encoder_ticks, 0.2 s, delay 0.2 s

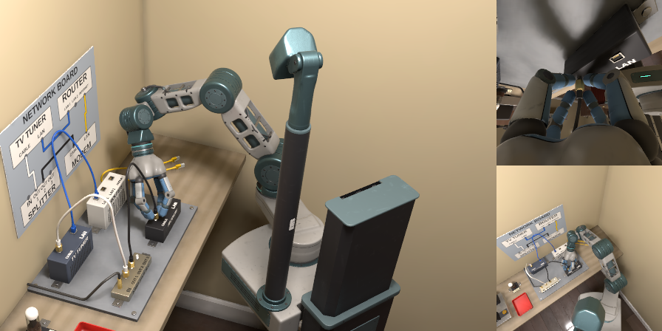R joints 11 -51 34 89 -73 62 -110, 323 303 90, -57 9 -81, -68 -61 41, 27, tips 0 -23 157, 23 0 158, 0 23 157, -23 0 157. Torso joints 552. Base. Camera -910 912 1312, 64 -47 -61, -55 -83 7
2169,1464,2433,3066,1214,2758,800,27,0,-23,157,23,0,158,0,23,157,-23,0,157,552,0,0,2048

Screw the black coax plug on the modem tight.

2180,1455,2426,3075,1227,2748,804,2,0,-17,157,17,0,157,0,16,157,-18,0,157,552,0,0,2048
